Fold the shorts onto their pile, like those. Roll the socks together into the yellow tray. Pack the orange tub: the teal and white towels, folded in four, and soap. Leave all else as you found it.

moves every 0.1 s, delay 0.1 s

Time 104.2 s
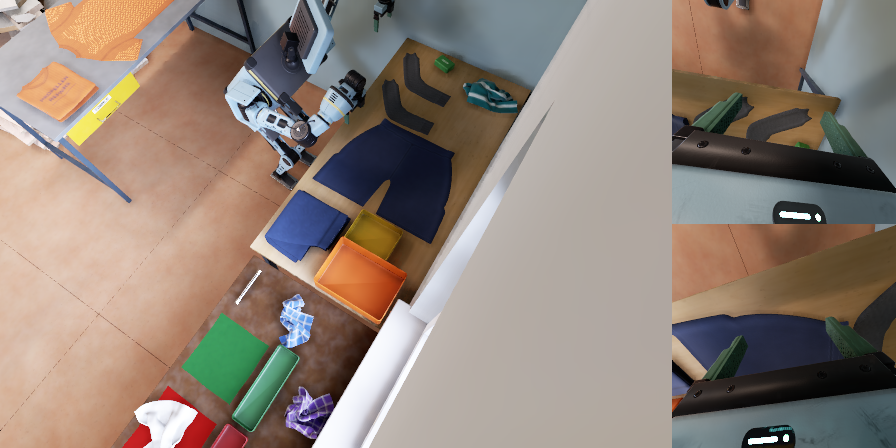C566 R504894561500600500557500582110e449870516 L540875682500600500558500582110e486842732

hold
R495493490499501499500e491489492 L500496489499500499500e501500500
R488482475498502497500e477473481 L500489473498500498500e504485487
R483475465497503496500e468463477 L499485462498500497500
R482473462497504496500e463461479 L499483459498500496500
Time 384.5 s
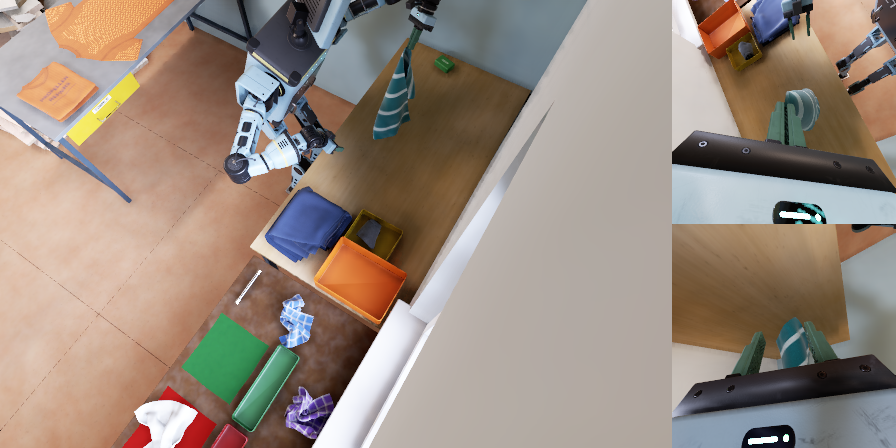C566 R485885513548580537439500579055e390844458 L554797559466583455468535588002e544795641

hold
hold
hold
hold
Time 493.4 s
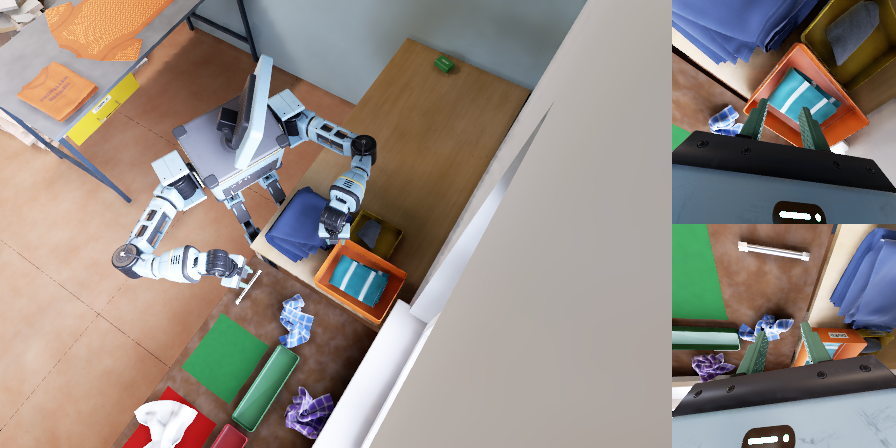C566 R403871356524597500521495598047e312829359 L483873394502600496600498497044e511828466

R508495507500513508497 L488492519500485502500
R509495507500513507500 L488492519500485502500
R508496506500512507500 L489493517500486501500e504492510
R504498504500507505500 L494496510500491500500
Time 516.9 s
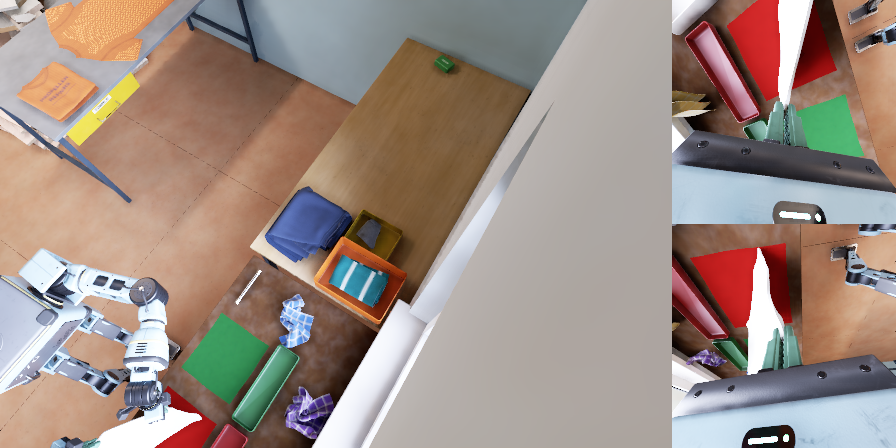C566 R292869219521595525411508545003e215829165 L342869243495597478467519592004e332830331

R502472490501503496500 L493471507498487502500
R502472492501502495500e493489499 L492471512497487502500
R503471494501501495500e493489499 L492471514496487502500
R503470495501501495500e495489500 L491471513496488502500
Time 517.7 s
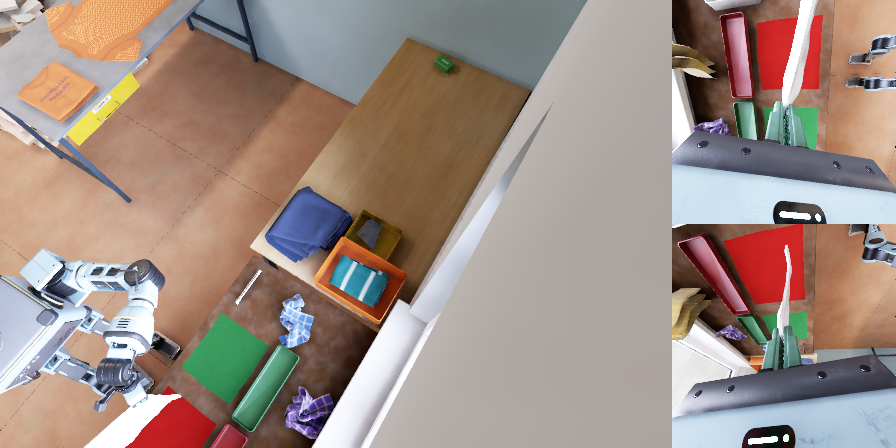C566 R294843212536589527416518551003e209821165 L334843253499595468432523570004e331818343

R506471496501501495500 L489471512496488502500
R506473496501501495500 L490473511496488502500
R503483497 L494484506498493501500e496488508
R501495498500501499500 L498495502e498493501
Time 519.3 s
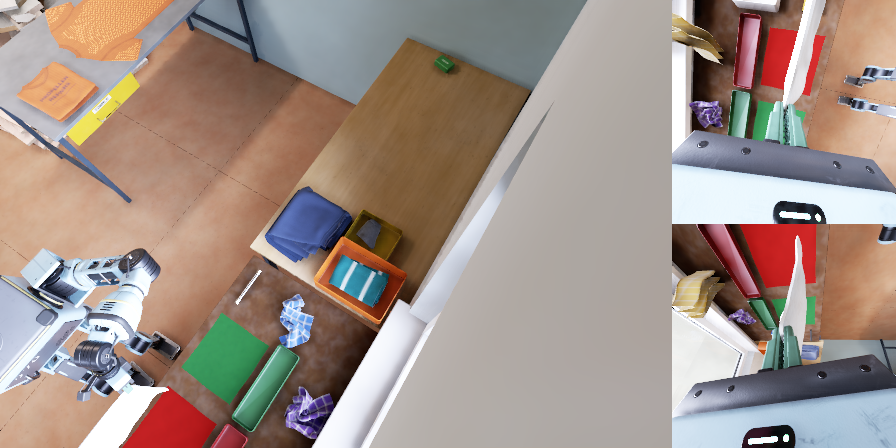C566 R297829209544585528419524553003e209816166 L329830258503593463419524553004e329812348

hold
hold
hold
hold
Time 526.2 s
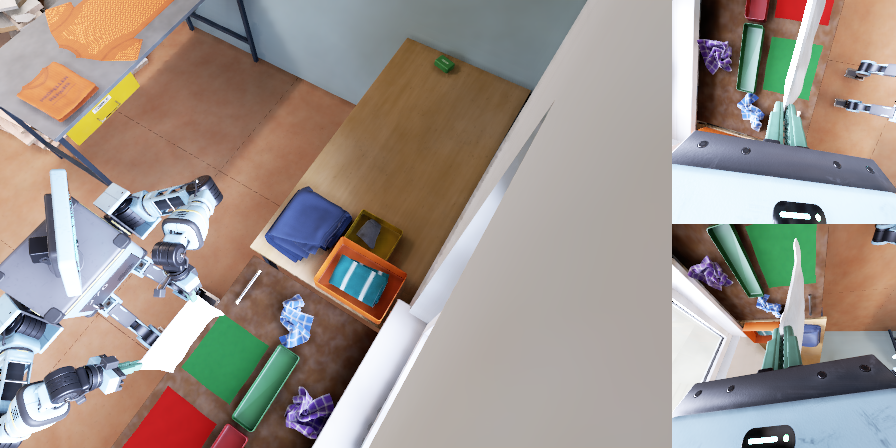C566 R340822278544585528419524553003e256813232 L373822327504593463419524553004e376808415

B502540500
B502540500
B502540500
B502540500
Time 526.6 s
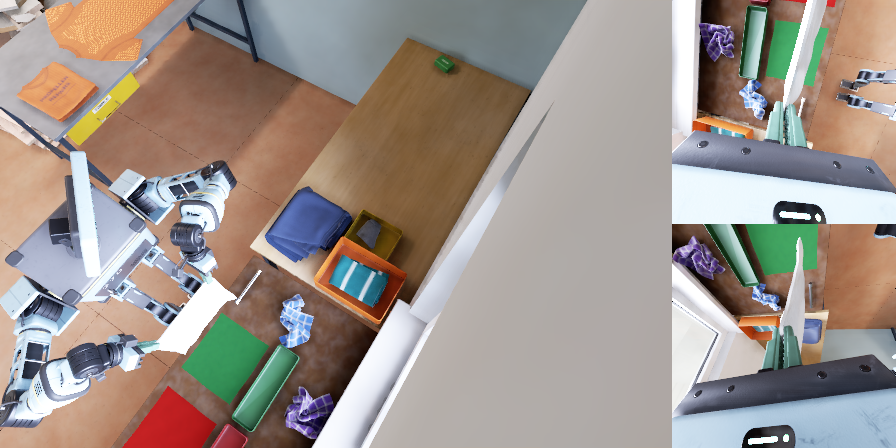C566 R351822293544585528419524553003e266813247 L383822341504593463419524553004e386808429

B502540500
B501539500
B501539500
B502538500
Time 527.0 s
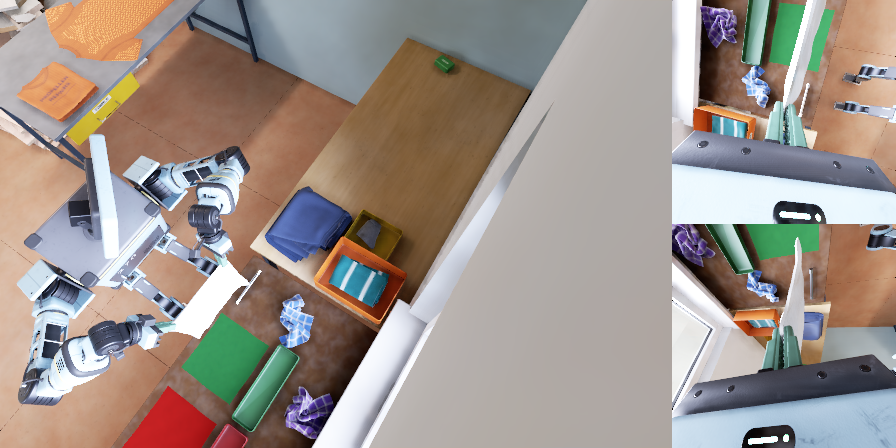C566 R362822307544585528419524553003e277813261 L394822356504593463419524553004e396808444

B502538500
B502537500
B502537500
B502536500
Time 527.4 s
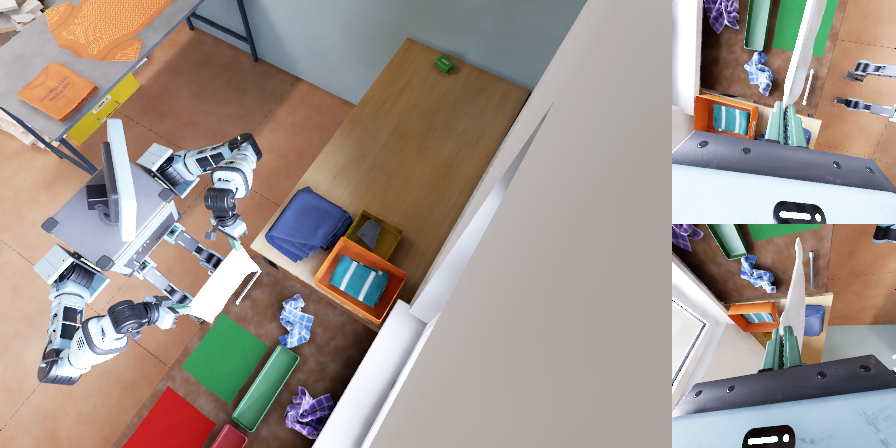C566 R371822321544585528419524553003e287813275 L404822370504593463419524553004e406808458

B502535500
B501534500
B501533500
B502532500
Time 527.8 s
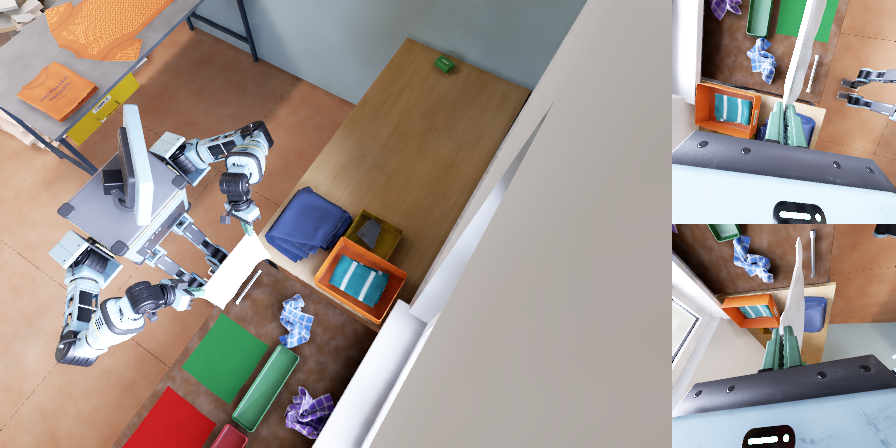C566 R381822333544585528419524553003e296813288 L413822382504593463419524553004e416808470

B502531500
B501530500
B501528500
B501527500
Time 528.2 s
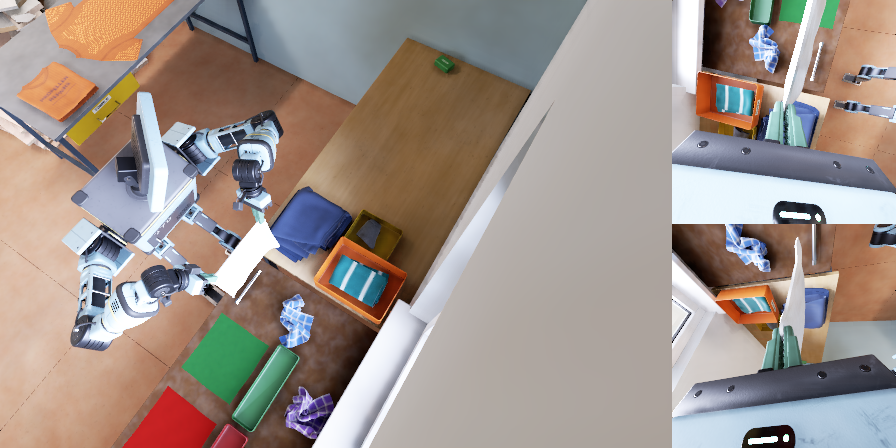C566 R389822345544585528419524553003e304813299 L421822394504593463419524553004e424808482

B501525500
B501524500
B501522500
B501521500
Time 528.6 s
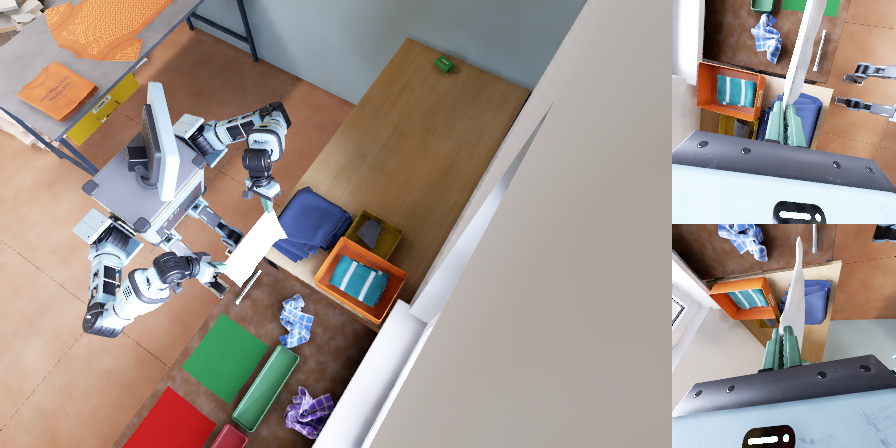C566 R395822354544585528419524553003e311813308 L427822403504593463419524553004e430808491

B501519500
B501518500
B501516500
B501514500
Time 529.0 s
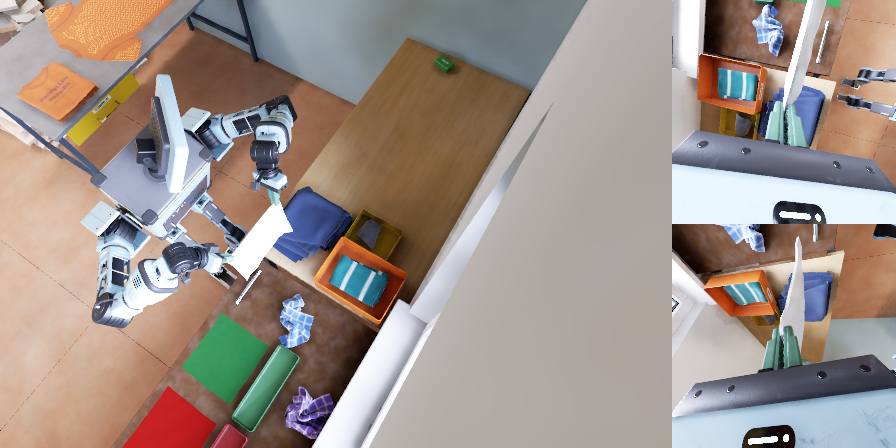C566 R400822361544585528419524553003e316813315 L433822410504593463419524553004e435808498

B501512500
B500511500
B500509500
B500507500
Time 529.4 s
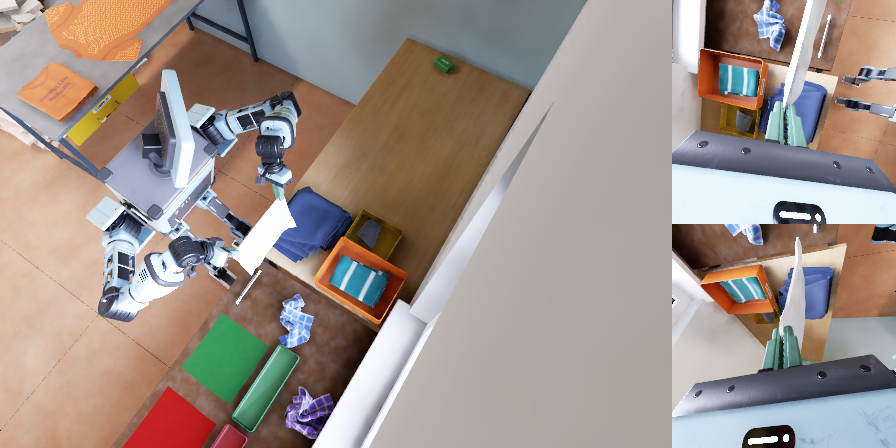C566 R404822366544585528419524553003e319813320 L436822414504593463419524553004e439808503

B500505500
B500503500
hold
B501501500
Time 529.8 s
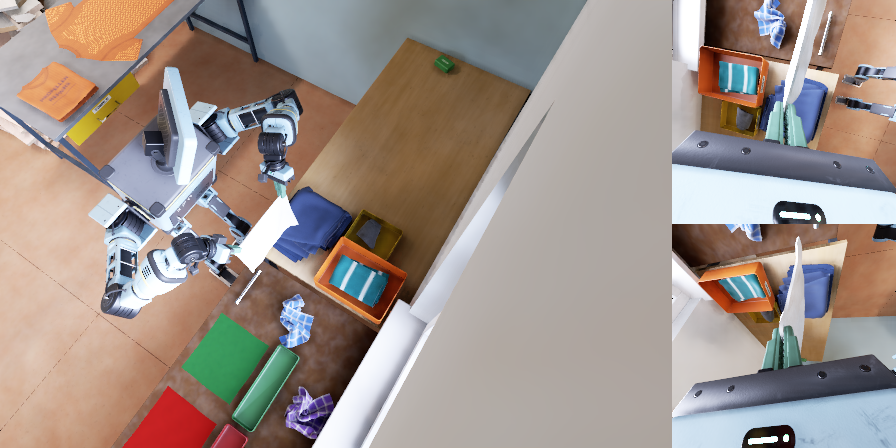C566 R405822368544585528419524553003e320813322 L437822417504593463419524553004e440808505

B501503500
B500504500
B500506500
B501508501
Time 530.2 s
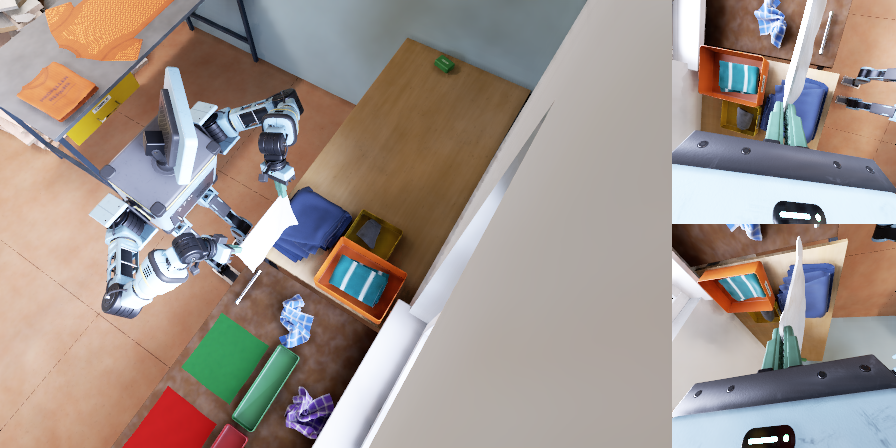C566 R406822368544585528419524553003e321813322 L438822417504593463419524553004e441808505

B501510501
B501512500
B501514500
B502515500
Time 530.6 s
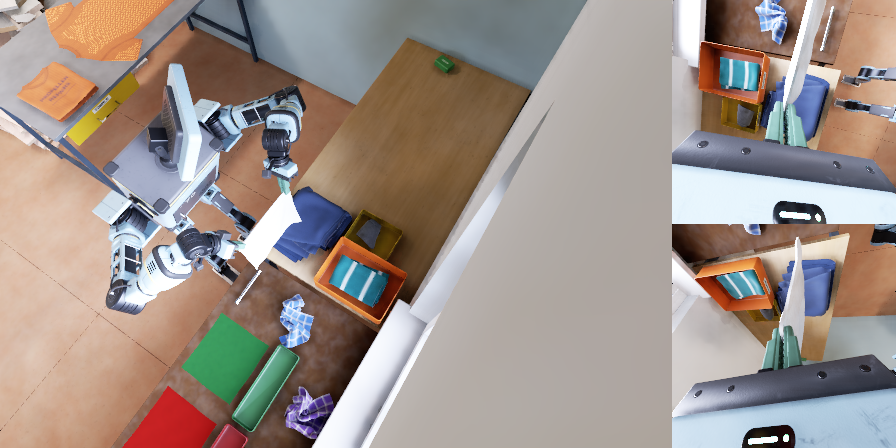C566 R409822372544585529419524553003e324813326 L441822421504593463419524553004e443808509

B502516500
B502518500
B502520500
B502522500
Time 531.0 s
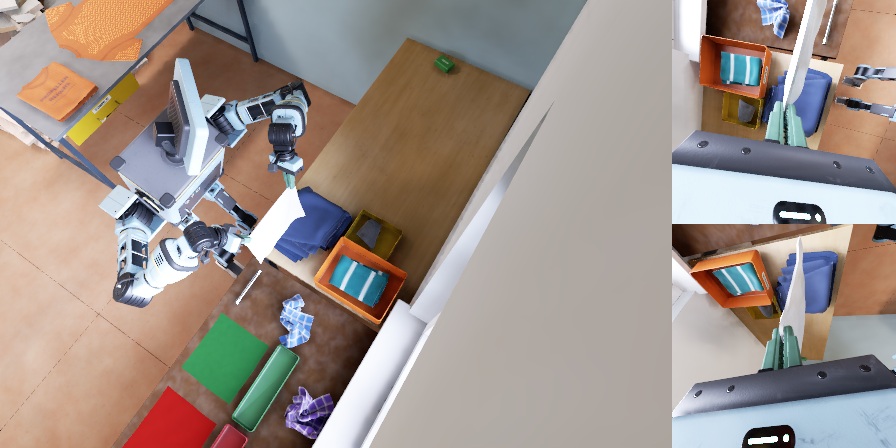C566 R413822377544585529419524553003e329813331 L445822426504593463419524553004e448808514

B502524501
B503525501
B503526500
B503527500
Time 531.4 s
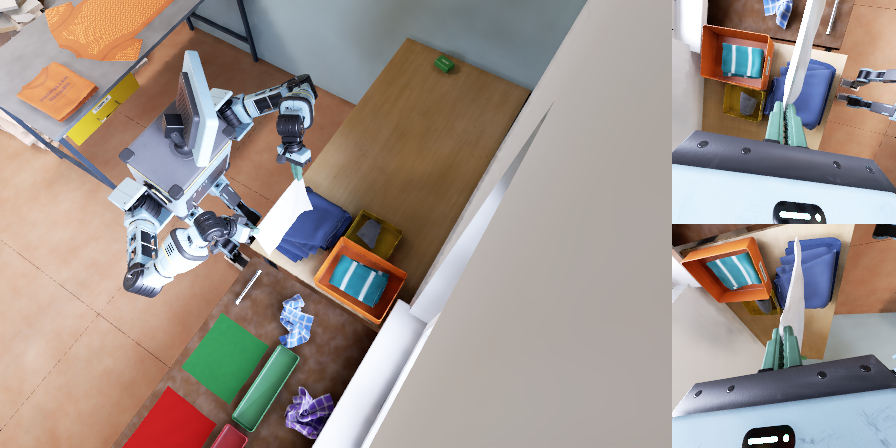C566 R420822386544585529419525553003e335813340 L452822435504593463418525553004e455808523

B503529500
B503530500
B503531501
B503532501
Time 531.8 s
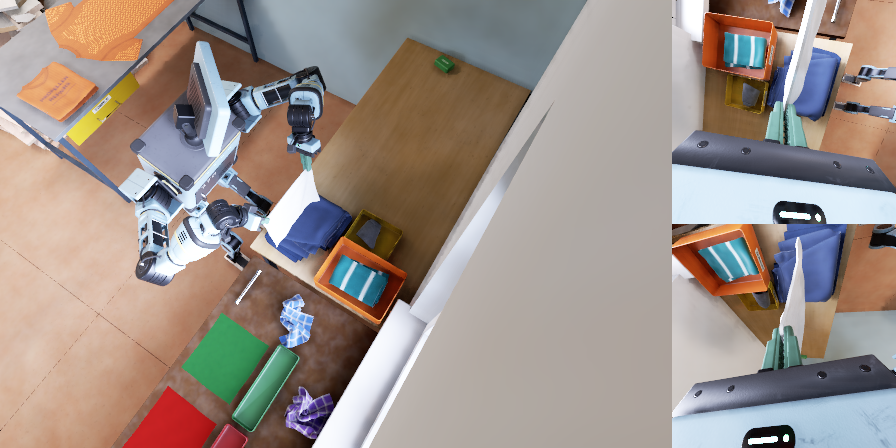C566 R428822396544585529419524553003e343813350 L460822445504593463419524553004e463808533

B503534500
B504535500
B504535501
B504536501
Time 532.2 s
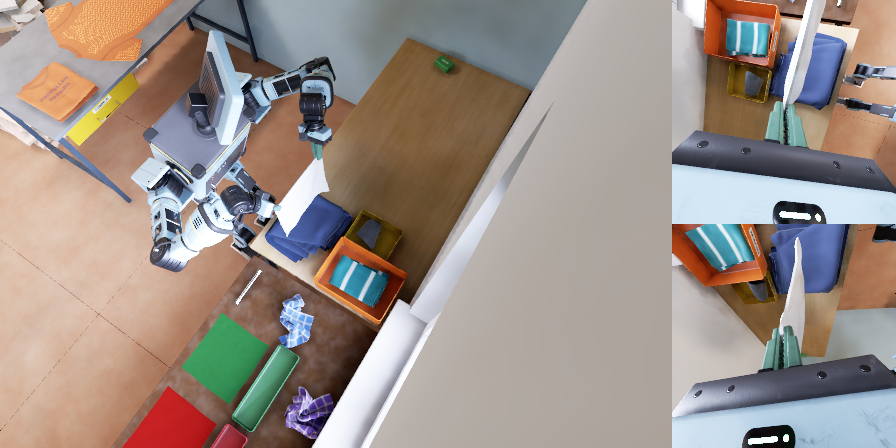C566 R437822407544585529419524553003e353813361 L469822457504593463418524552004e472808545

B504537500
B504538500
B503539501
B504539501
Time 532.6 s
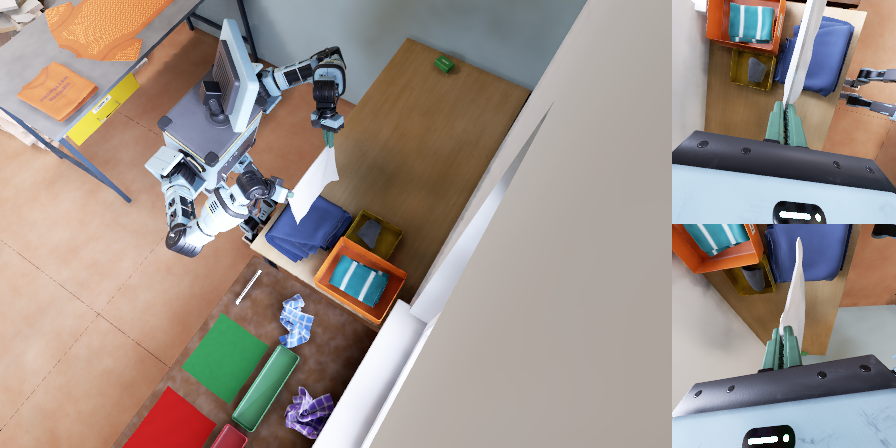C566 R448822420544585529418524552003e364813374 L480822469504593463418524552004e482808558

B504539500
B504539500
B504540501
B504540501
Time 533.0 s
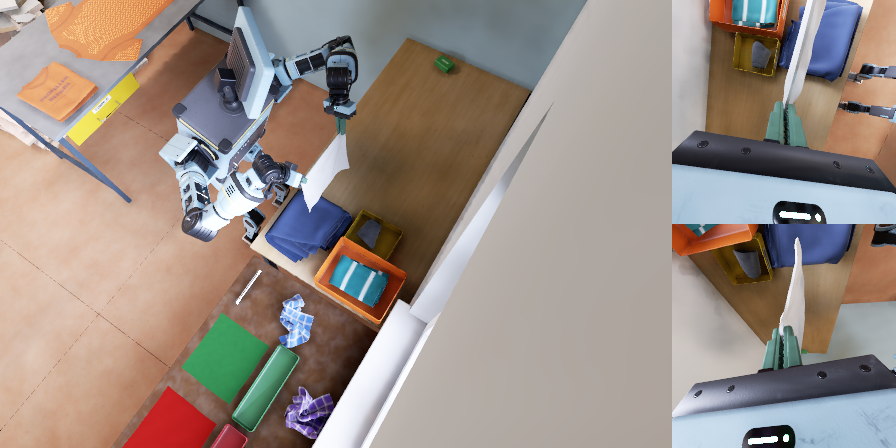C566 R459822434544585529418524552003e375813388 L491822483504593463418524552004e493808571

B504540500
B504540500
B504540501
B504540501
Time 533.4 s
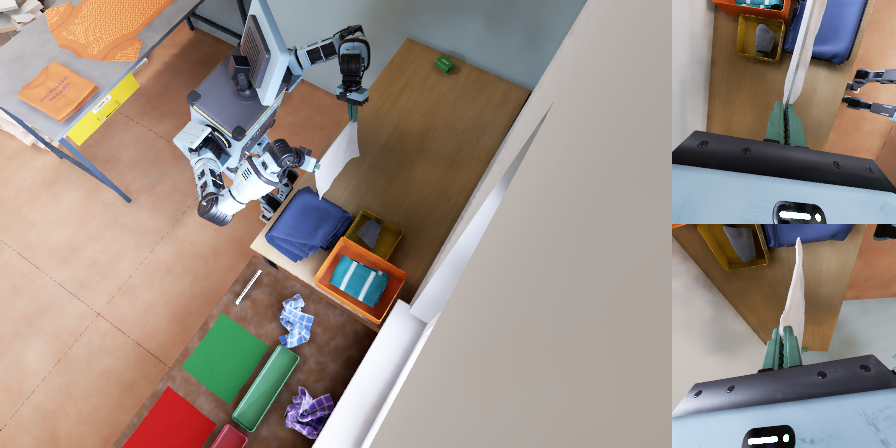C566 R470822449544585529418524552003e386813402 L502822498504593463418524552004e504808586

B504540500
B504539500
B504538501
B504538501
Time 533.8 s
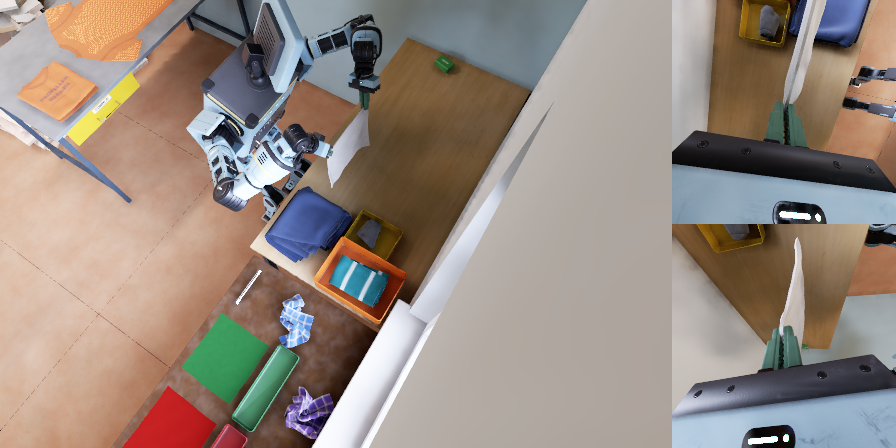C566 R481822463544585529418524552003e397813416 L513822512504593463418524552004e515808600

B504538500
B504537500
B504536501
B504535501
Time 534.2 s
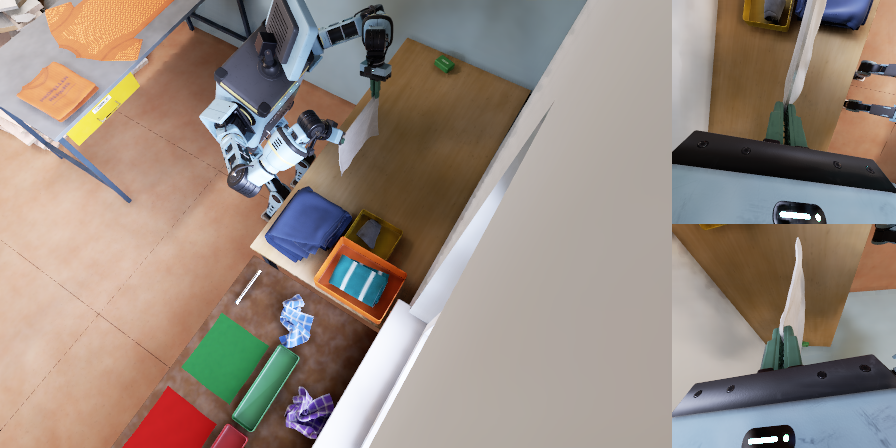C566 R492822476544585529418524552003e408813429 L524822525504593463418524552004e525808613

B503534500
B503533500
B503532500
B503531501
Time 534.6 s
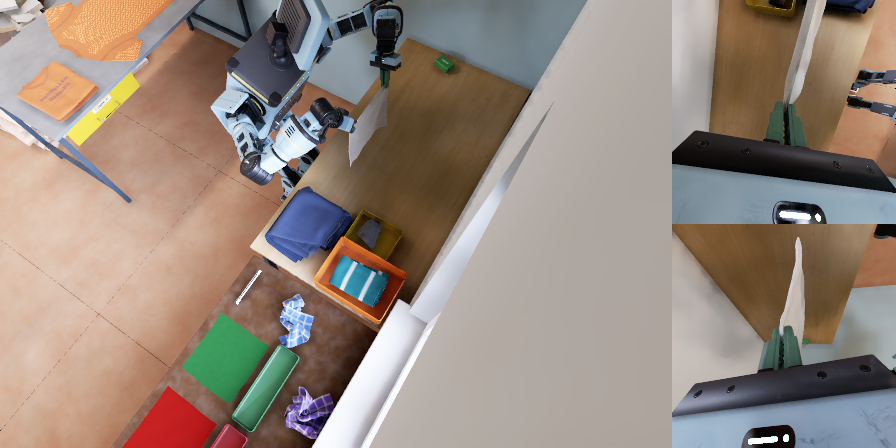C566 R502822488544585529418524552003e418813441 L533822538504593463418524552004e535808626

B503530501
B503529500
B503527500
B503526500
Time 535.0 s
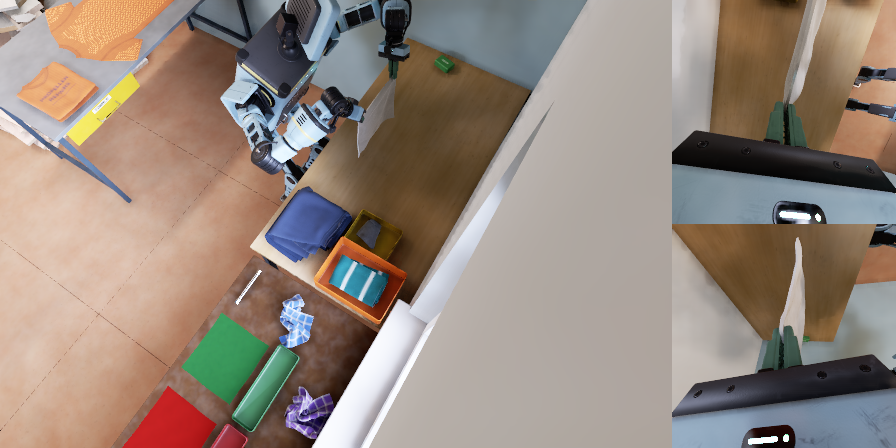C566 R510822499544585529418524552003e426813452 L542822548504593463418524552004e543808636

B503524500
B502523500
B502521501
B502520501
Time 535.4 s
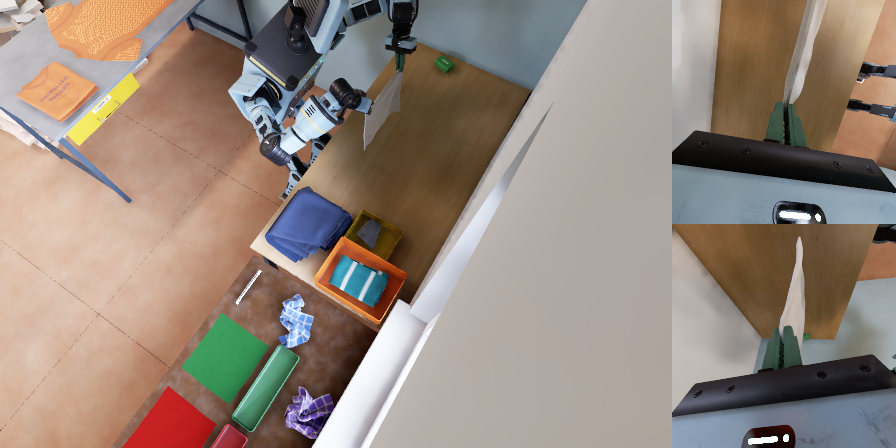C566 R517822508544585529418524552003e433813460 L549822557504593463418524552004e550808645

B502518500
B502516500
B501514500
B501513500
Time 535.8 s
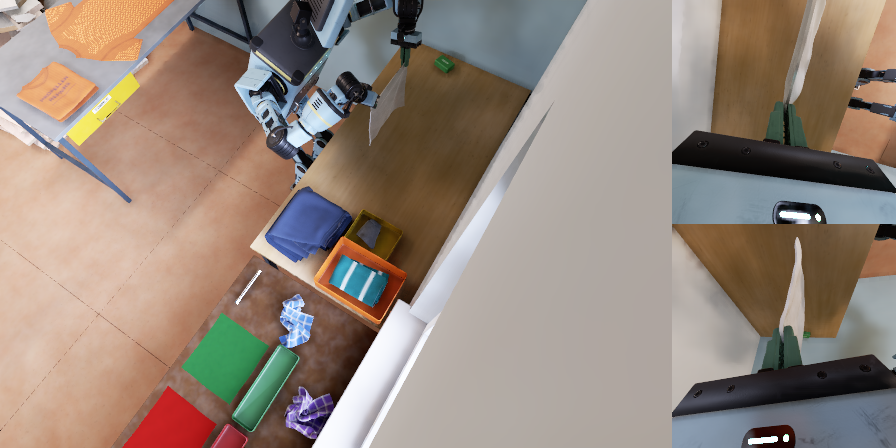C566 R522822514544585529418524552003e438813467 L554822564504593463418524551004e555808652

B501511500
B501509500
B501507500
B501506500
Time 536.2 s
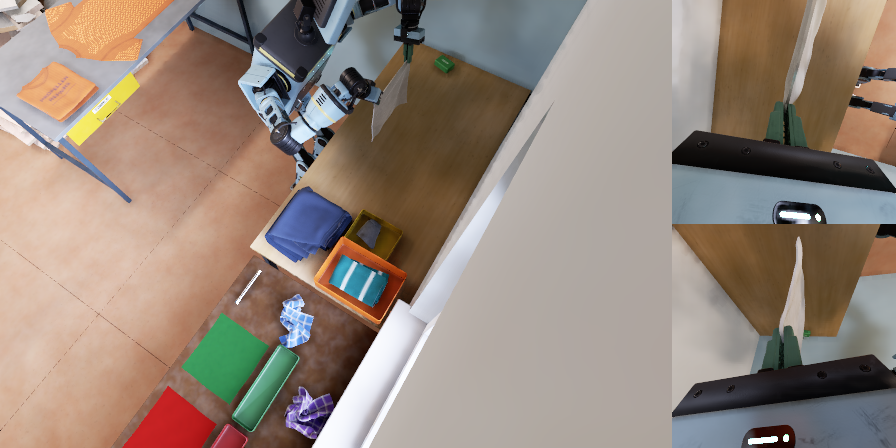C566 R525822518544585529418524551003e441813471 L557822568504593463418524551004e558808656

B500504500
hold
hold
hold
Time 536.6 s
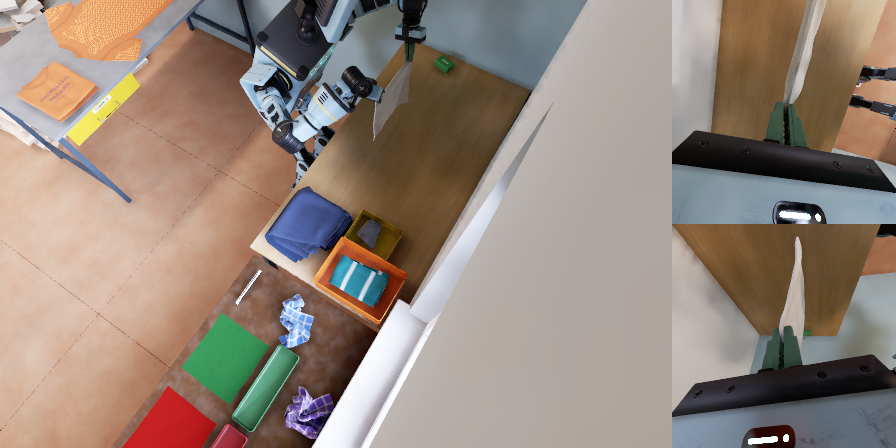C566 R526822520544585529418524551003e442813472 L558822569504593463418524551004e559808657

hold
hold
hold
hold
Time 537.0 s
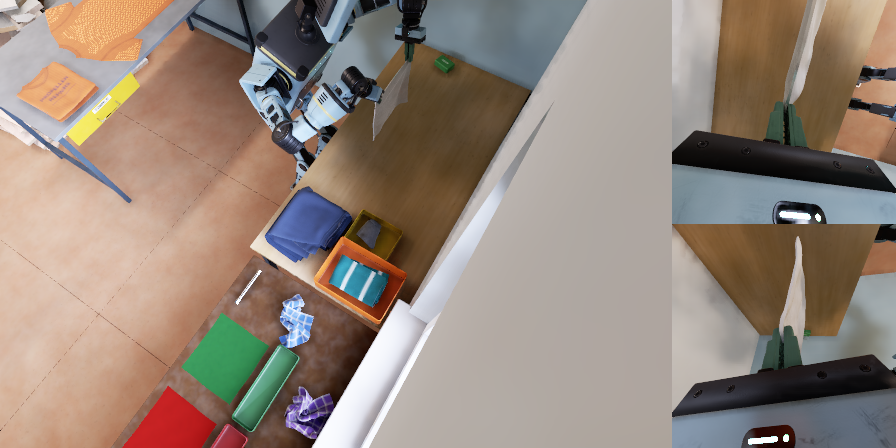C566 R526822520544585529418524552003e442813472 L558822569504593463418524551004e559808657

R500500500 L500500500
L500500500
hold
hold
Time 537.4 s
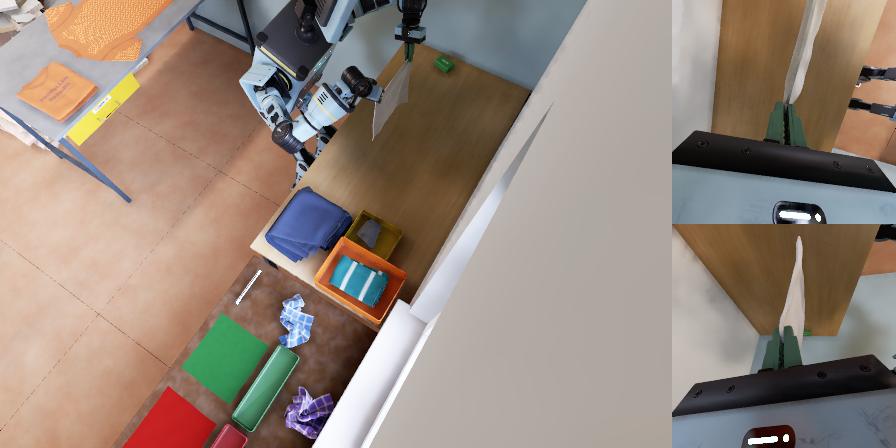C566 R526822520544585529418524552003e442813472 L557822569504593463418524551004e559808657

hold
hold
hold
hold
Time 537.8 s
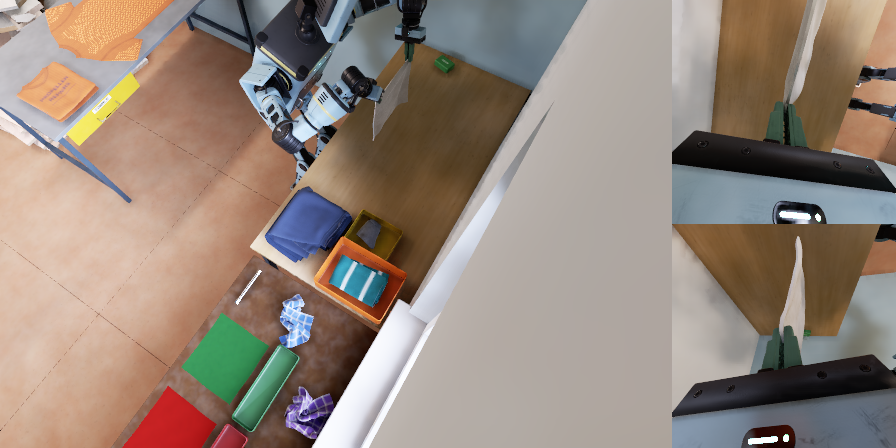C566 R526822520544585529418524552003e442813472 L557822569504593463418524551004e559808657

hold
R498516503501500502500 L498516504501500502500
R496532507502500504500 L496532507502500504500
R497538509503500504500 L496538509503500505500
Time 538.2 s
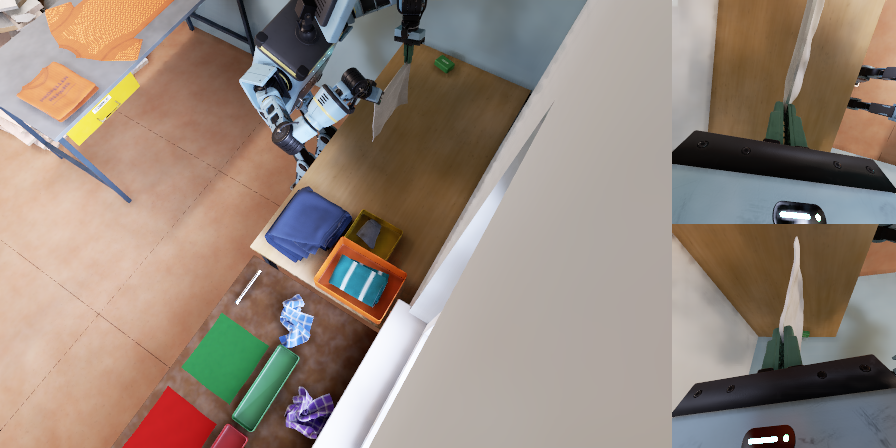C566 R526827521542586530417522552003e442814472 L557826570503593464417522552004e559809658

R496536509503500504500 L496537509503500505500
R495537509503500505500e498514496 L495537509503500504500
R496537509502500505500e497513496 L496537509503500504500
R496537509502500504500e499515497 L496537509503500505500
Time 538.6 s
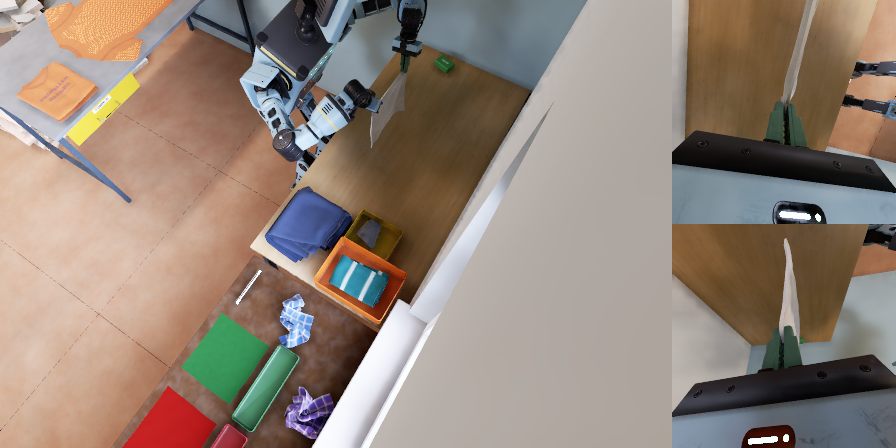C566 R524843525536587534416514553003e442822470 L555843574497595468416515553004e562818663

R496537509503500504500e499516497 L496537509502500505500
R496537509503501505500 L495537509502500505500
R496536508503500505500 L495537508503500505500e501516507
R498532505503500505500 L498532505503500505500e500510505
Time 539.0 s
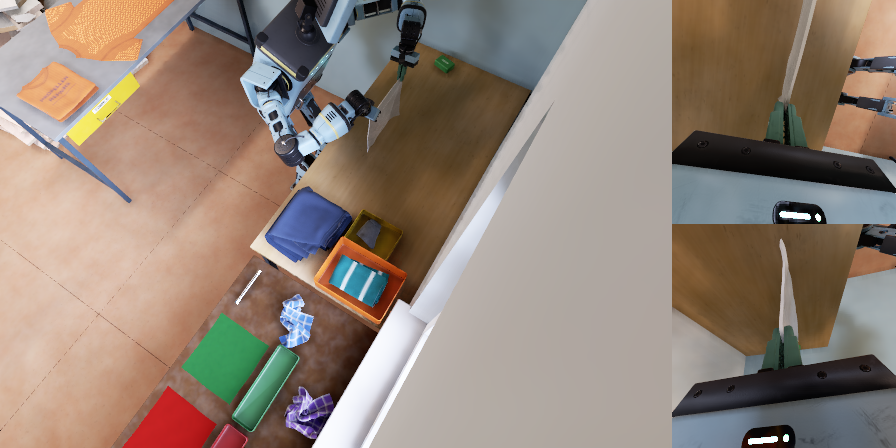C566 R522859529531588537416507553003e442829468 L553859578489595471416507553004e563827668

R500529501503500505500 L500529501503500505500e501511499
R503522498502500503500 L504522498502500503500
R506516495 L507516496
R508512495 L508512496
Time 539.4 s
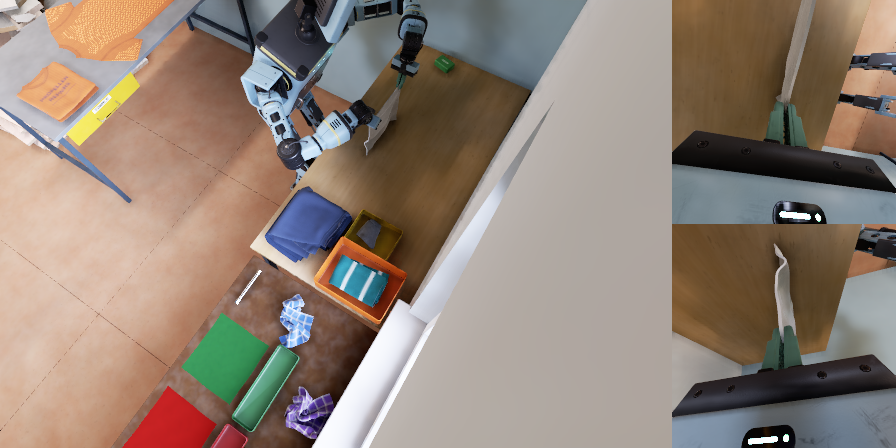C566 R523871529526588541415500553003e442835468 L554871578484595475415500553004e563832668

R509513495 L509513495
R513514492 L513514492
R516514489 L516514490
R518514488 L518515489
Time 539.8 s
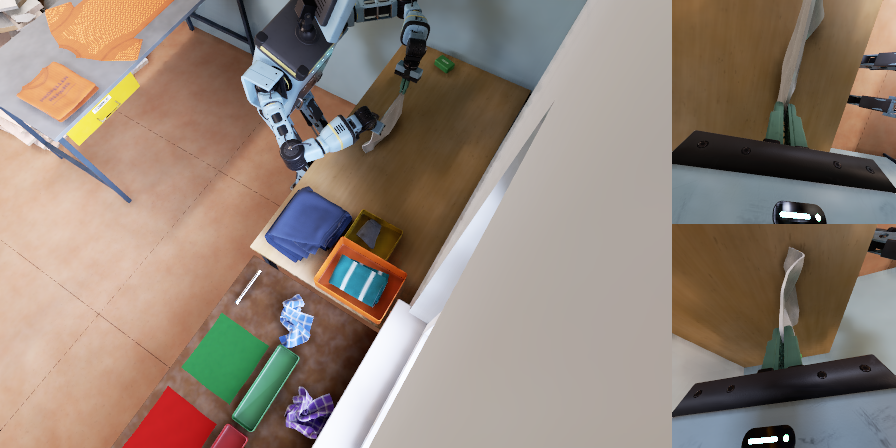C566 R528877526526588541415500553003e444838469 L559877575484595475416500554004e564835666

R519514488 L519515489
R519515488 L519514489
R518515488 L519514489
R518514488 L519515489
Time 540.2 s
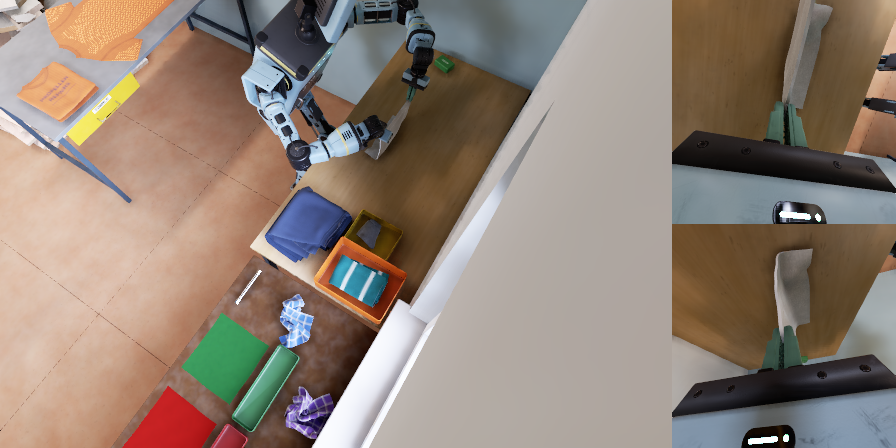C566 R536883521526588541415500553003e449842471 L567883569484595474416500554004e564838660

R518514488 L518515489
R519516488e513504507 L519516489e501503485
R520519487 L520519489
R520520487 L520519488
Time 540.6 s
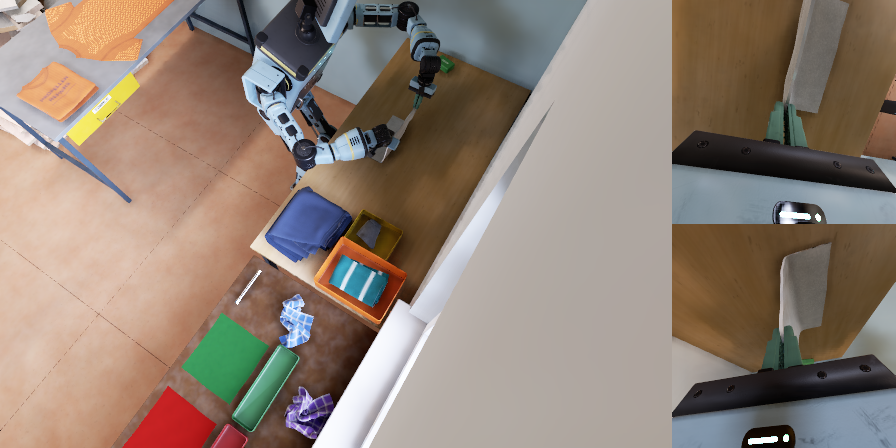C566 R545890516526588541415500553003e454845474 L575890564484595475416500554004e565841654

R519520487 L520520489
R519520487 L520520489501500499500
R518518489 L518518490
R511511493 L511511494
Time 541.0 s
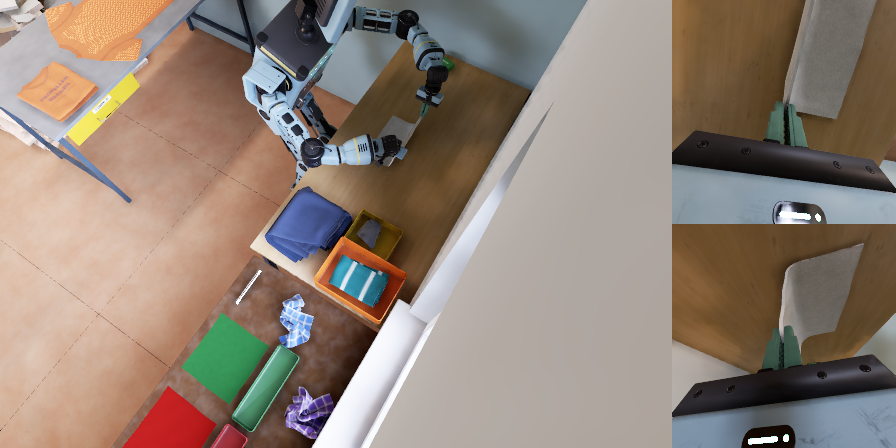C566 R553899510526587541415500553003e461849479 L584899559484595475416500554004e564845645

R504503497 L504504498
hold
R499500500
hold
